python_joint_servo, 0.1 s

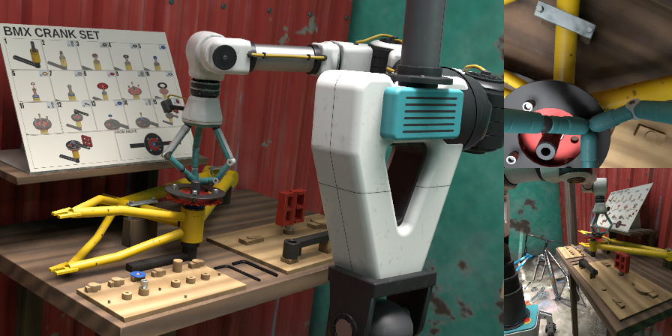R joints 100 31 -94 105 94 -88 163, 583 -62 127, 0 0 -100, 2 -100 0, 3, tips 0 -6 166, 8 4 167, -7 4 167. Torso joints 307. Base. Camera -675 800 531, 76 -61 -22, -60 -79 11
arm.servo_j([1.746, 0.541, -1.636, 1.835, 1.649, -1.538, 2.843])
arm.gripper.move(0.003)
arm.move_thumb(0.000, -0.006, 0.166)
arm.move_index(0.008, 0.004, 0.167)
arm.move_middle(-0.007, 0.004, 0.167)
torso.move(0.307)
base.move(0.000, 0.000, 0.000)

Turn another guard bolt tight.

arm.servo_j([1.737, 0.542, -1.623, 1.834, 1.645, -1.548, 2.284])
arm.gripper.move(0.007)
arm.move_thumb(0.000, -0.009, 0.166)
arm.move_index(0.010, 0.005, 0.167)
arm.move_middle(-0.009, 0.005, 0.167)
